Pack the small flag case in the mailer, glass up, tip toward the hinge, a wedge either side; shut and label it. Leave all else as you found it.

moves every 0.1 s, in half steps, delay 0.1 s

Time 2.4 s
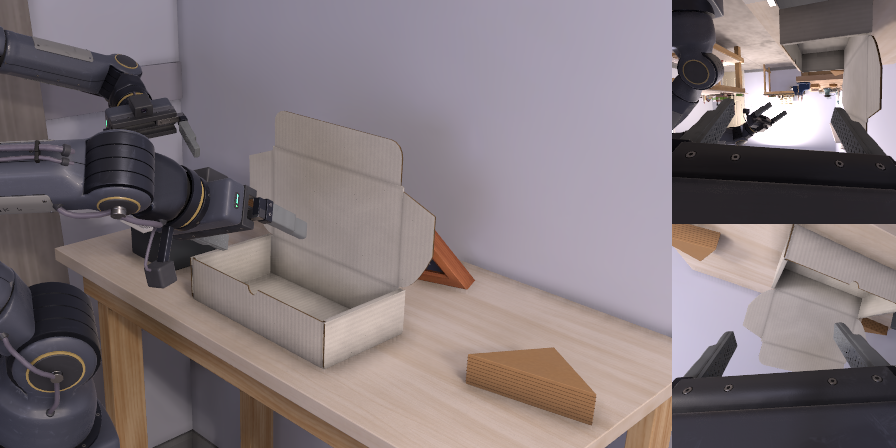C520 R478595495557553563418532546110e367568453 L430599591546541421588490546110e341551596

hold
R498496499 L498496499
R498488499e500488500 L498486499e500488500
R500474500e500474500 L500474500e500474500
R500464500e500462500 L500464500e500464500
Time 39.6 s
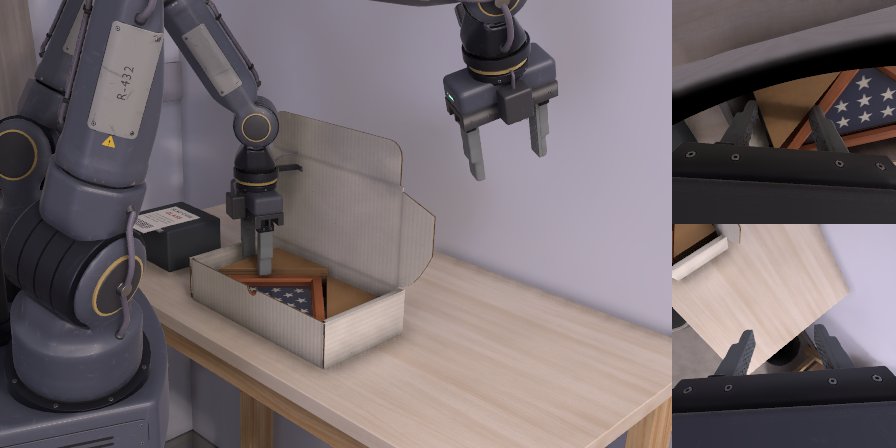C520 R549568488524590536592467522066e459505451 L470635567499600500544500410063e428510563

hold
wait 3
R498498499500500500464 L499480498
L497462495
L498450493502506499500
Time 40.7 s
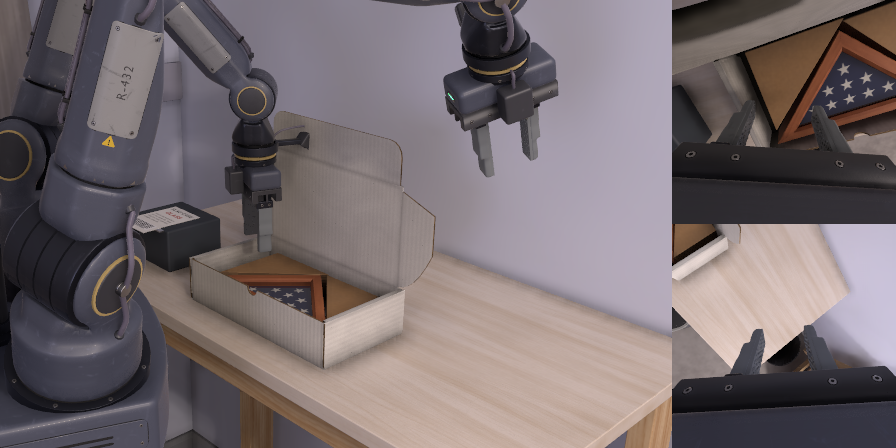C520 R549568488524590536592467522036e459505451 L470624566501600504535503406063e418506562

L509490492514534494500
L507490490514536494500
L507488490514534494500
L509488490514534494500
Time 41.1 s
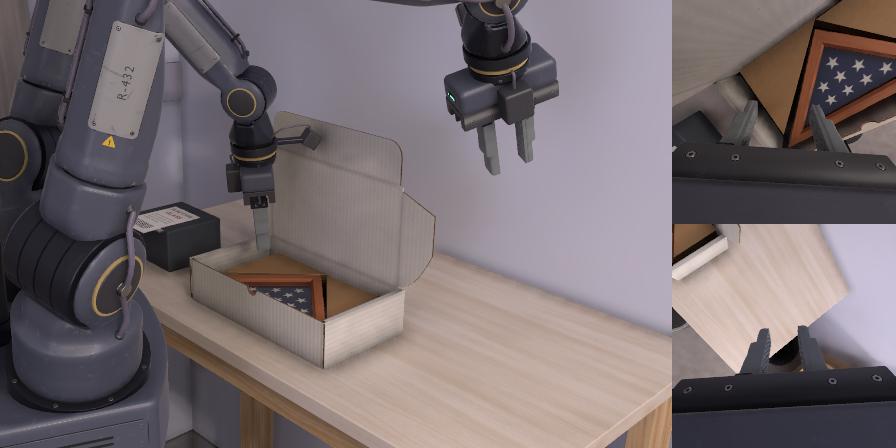C520 R549568488523590536592467522030e459505451 L473621564507599513510513401058e416505559

L509488492514534496500
L509488492514534496500
L511488491514534494500
L510490488514534494500
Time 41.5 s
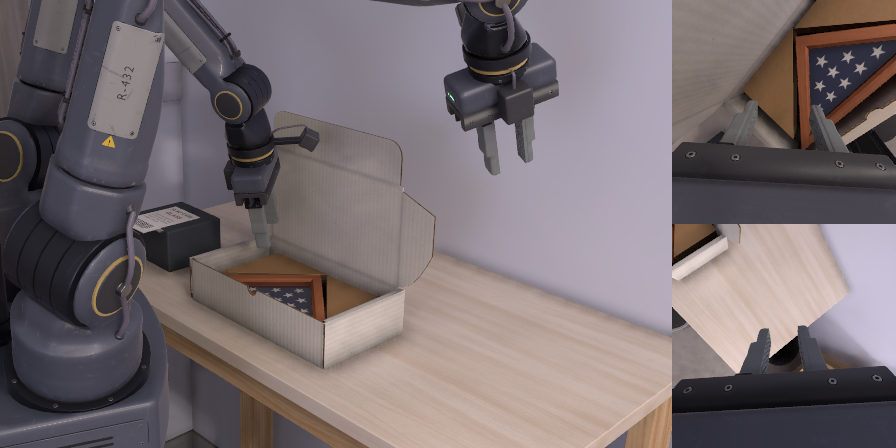C520 R549568488523590536592467522030e459505451 L475619562515597521485523404058e414504557

L509490490514536494500
L509488490512536493500
L509486490512534493500
R496498501 L510488488514534494500
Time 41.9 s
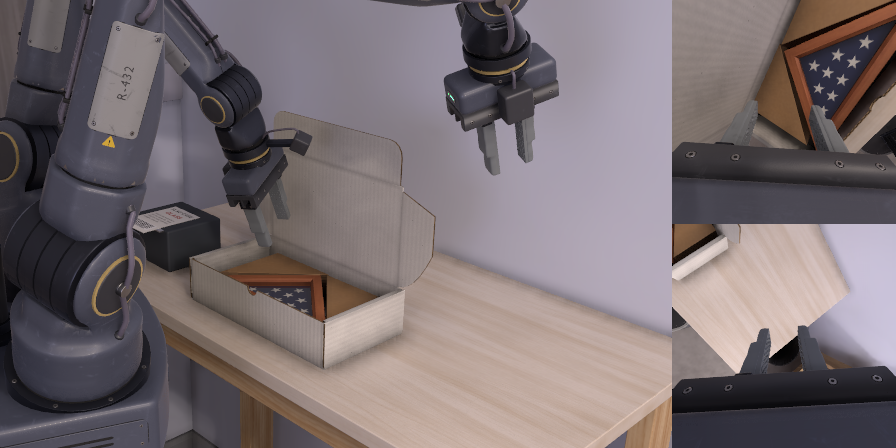C520 R549568488523590536592467522030e459505451 L478617560526593525462534414058e412503555

L510488488514534496500
L510488488514534496500
L510488488514534494500
L510488488514534494500
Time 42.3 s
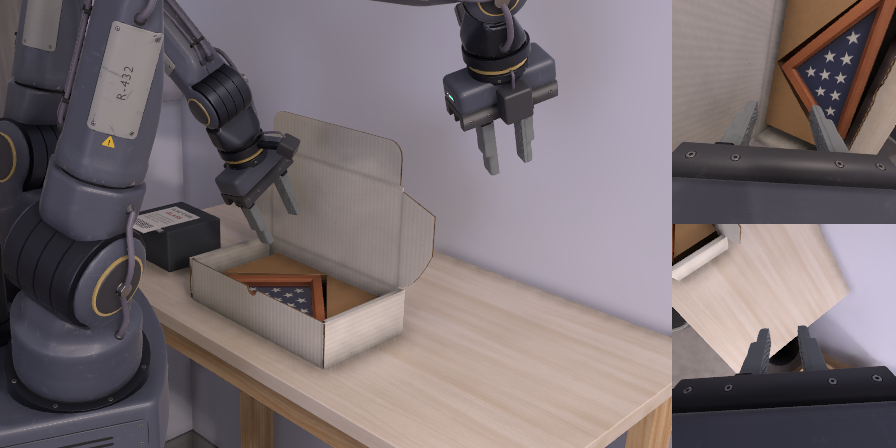C520 R549568488523590536592467522030e459505451 L481614557536589527443544431058e409503555

L510488488514534494500
L508488488514536494500
L508488488512534495500
L507490490510526495500
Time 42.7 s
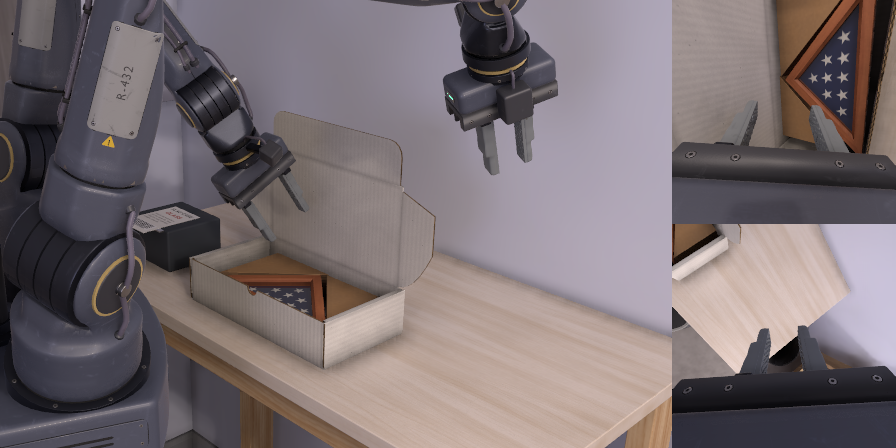C520 R549568488523590536592467522030e459505451 L483612555547585525429553454058e407502554

L505492491507518496500
L501496496504510499500
Le498500493
hold
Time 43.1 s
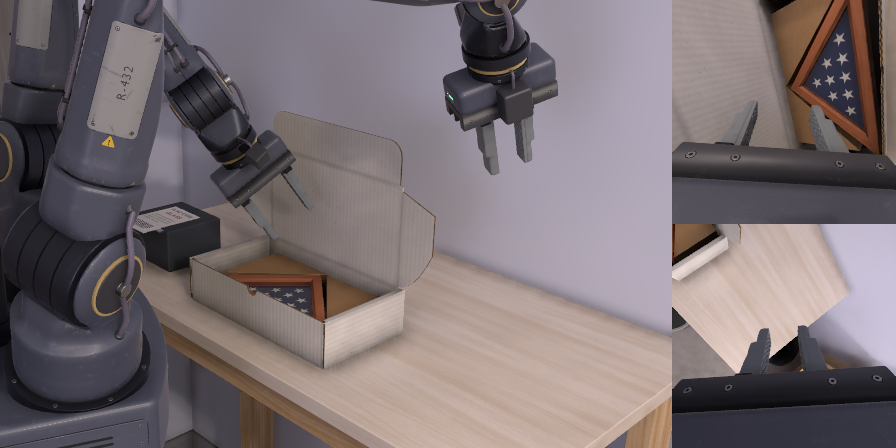C520 R549568488523590536592467522030e459505451 L485610553552582523424557468058e406502554

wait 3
R498498501
L498500501
R495498503
hold
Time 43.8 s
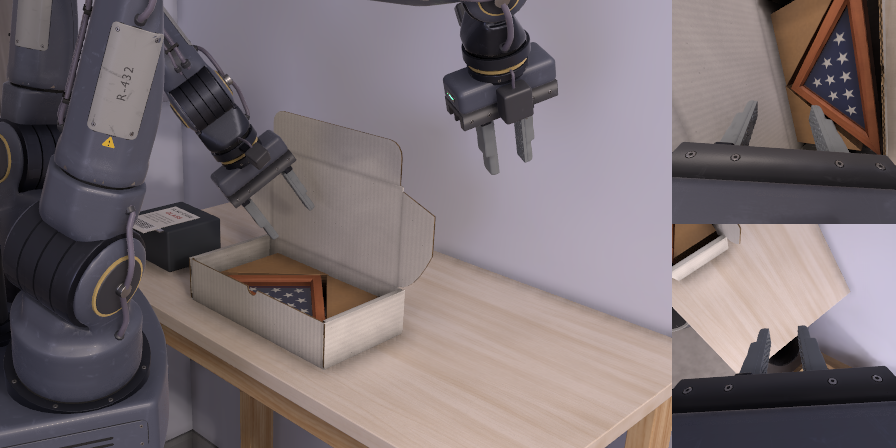C520 R549568488524590536592467522030e459505451 L485611553552582523424557468058e405502553

hold
hold
B497498504
B490491516
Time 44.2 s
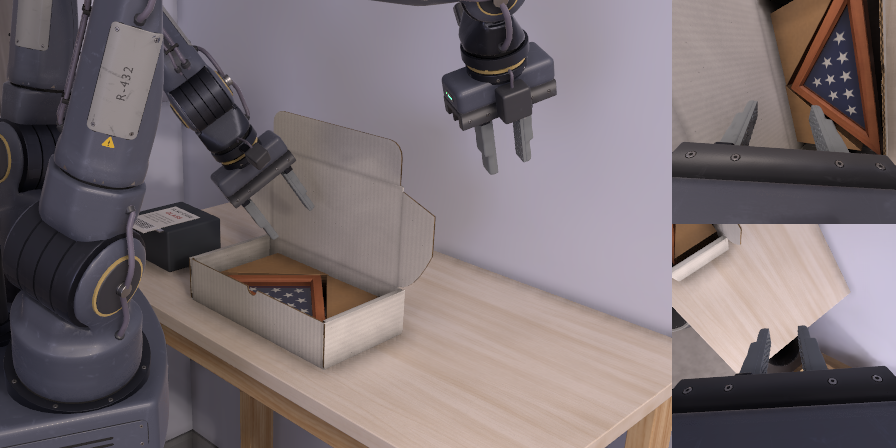C520 R549568488523590536592467522030e459505451 L485611553552582523424557467058e406502553

R497498497 B479482533
L495496494501500498500 B469473549
B463466559
B459462566
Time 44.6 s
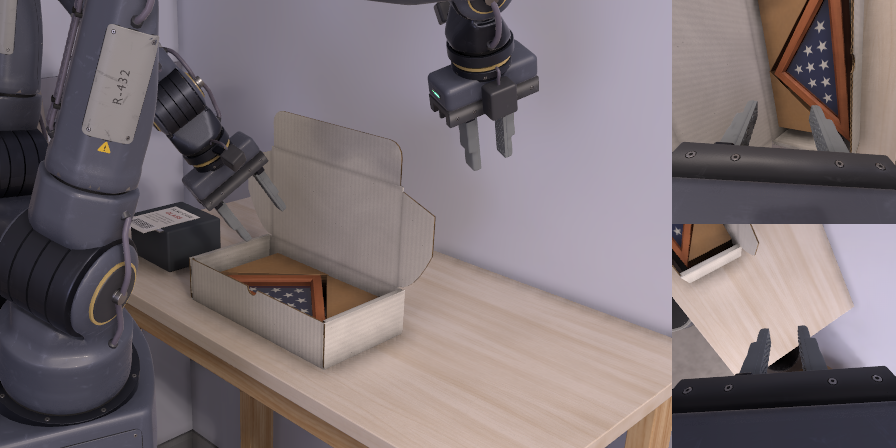C520 R543568493519590539589467532030e457505447 L471610551550582528429557459058e395502544

B459462567
L500500500 B462465562
B467470555
B475478541
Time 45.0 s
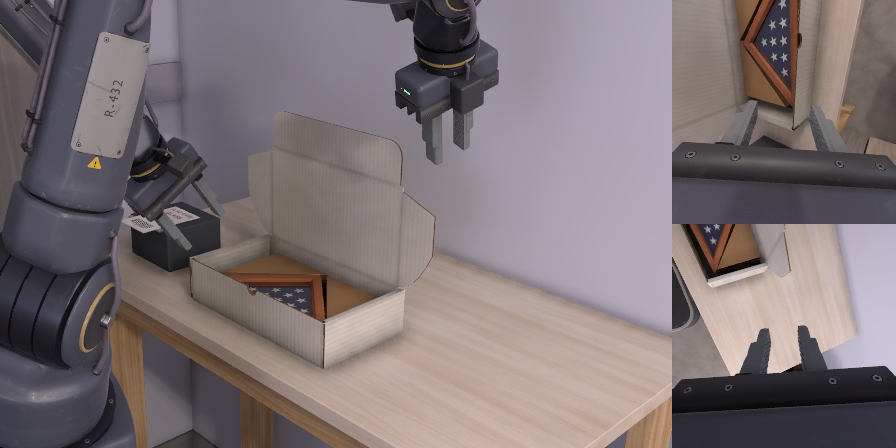C520 R532568499511590542581467548030e457505438 L451610541543582538438557446058e377502520

B485487524
hold
hold
hold
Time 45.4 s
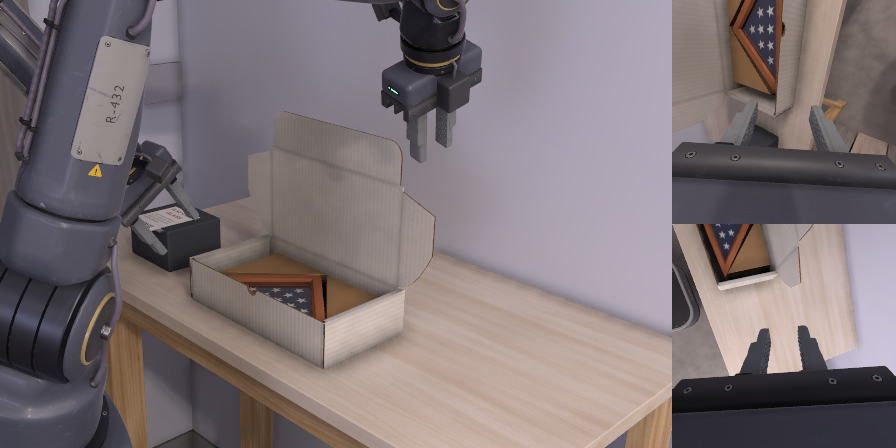C520 R528568500509590542578467553030e458505434 L445610538541582540441557443058e371502509

hold
hold
hold
hold
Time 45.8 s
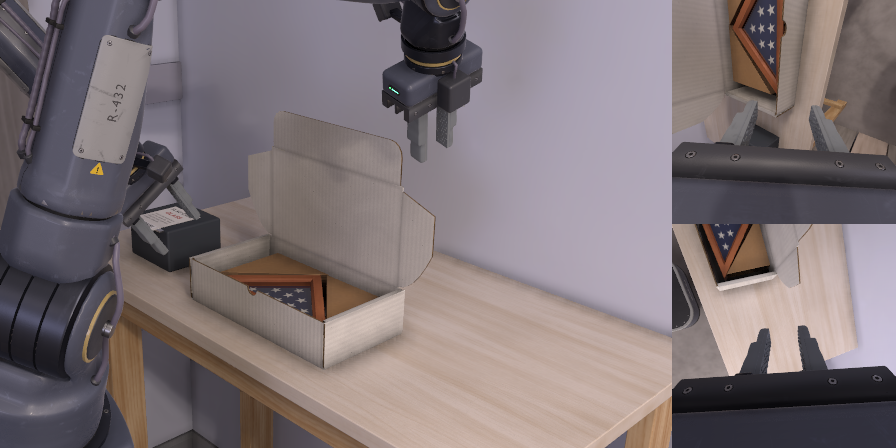C520 R528568501509590542578467553030e458505434 L445610538541582540441557443058e371502510

hold
L506518508
L514538515
L523556522
L525566527e600528501
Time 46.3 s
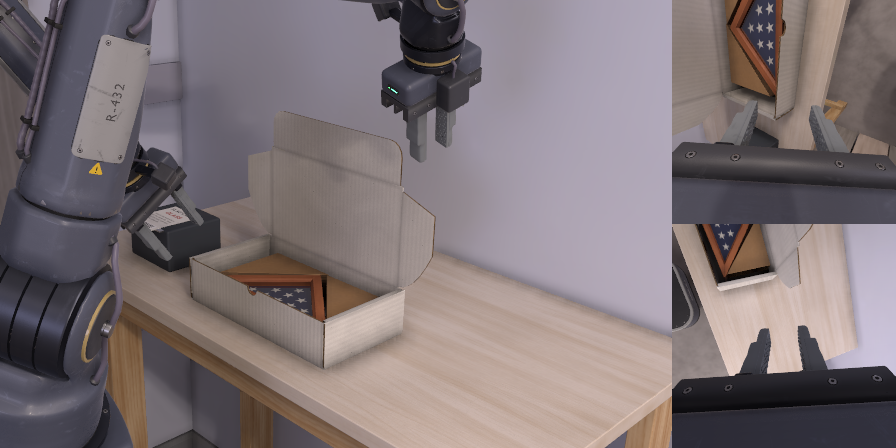C520 R528568501509590542578467553030e457505434 L446615540541582540441557443058e378503508

L527570529e589536544
L527566529
L527560527
L526552525
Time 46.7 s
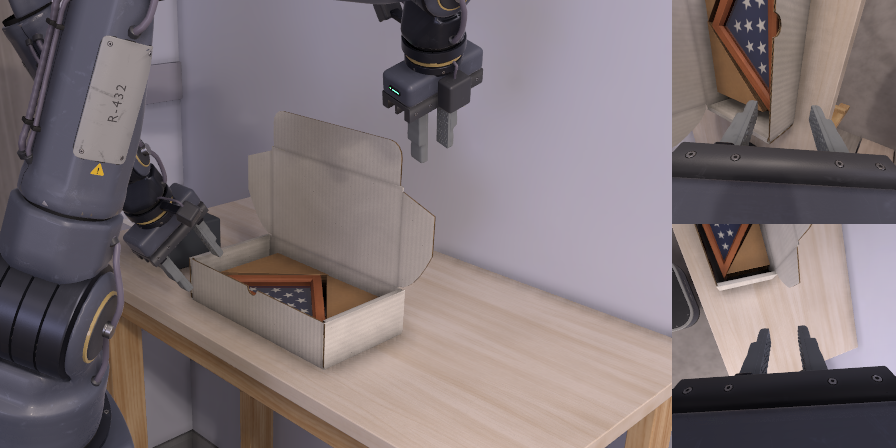C520 R528568501509590542578467553030e457505434 L453630546540582540441557443058e397510514

L516542515
L508530507
L503518503
L502510507
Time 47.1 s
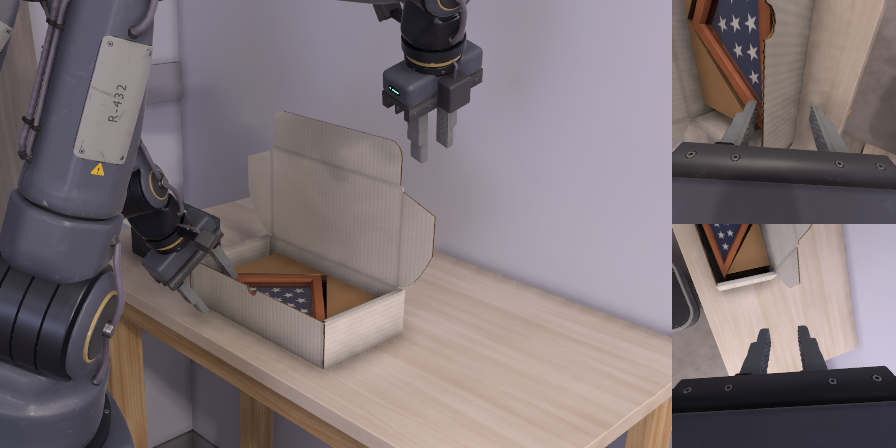C520 R528568501509590542578467553030e457505433 L457639550541582540441557443058e406518524

L505508510
L509508513
L504496507
L495476496e487480469
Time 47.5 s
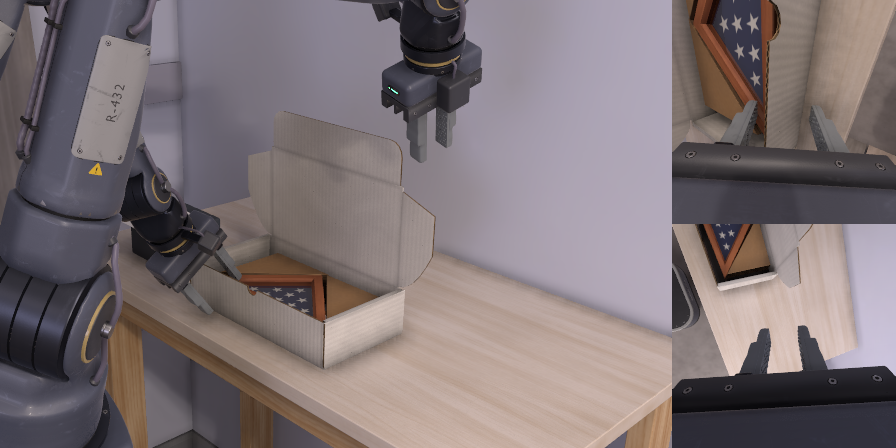C520 R528568501509590542578467553030e458505434 L459640552542581541442559443058e407519525

L477448478e461458442
L457426457e434442423
L453428456e427448423
L462444465e440464436
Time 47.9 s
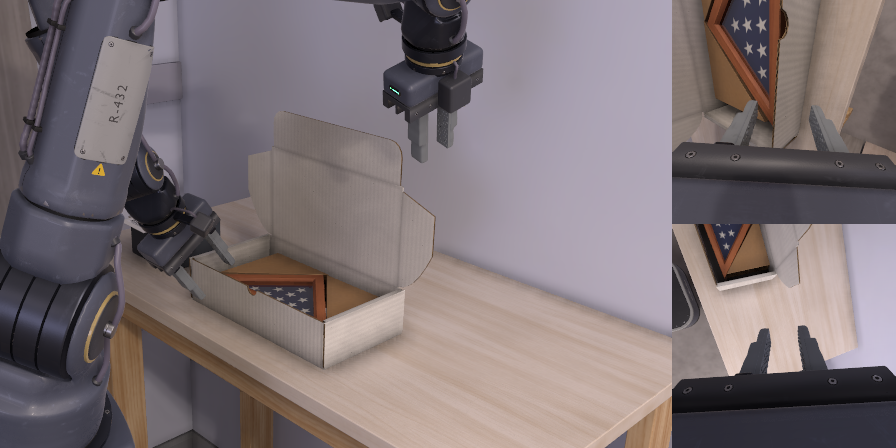C520 R528568501509590542578467553030e457505433 L454630548541582540441557443058e398511515

L479470481e466482460
L490488493e488494484
hold
hold
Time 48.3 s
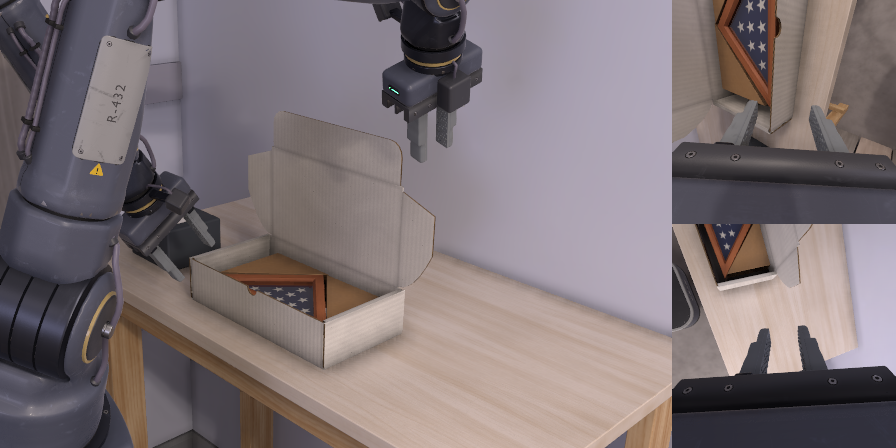C520 R528568501509590542578467553030e458505434 L449622543541582540441557443058e390506506

R496504507495498503500 L498490512495500503472e492498500
R497512516492494506500 L501478525493500504500e475494521
R497518522489492509500 L504470535491502503500e455494566
R498520527484492510500 L502466542488502507500
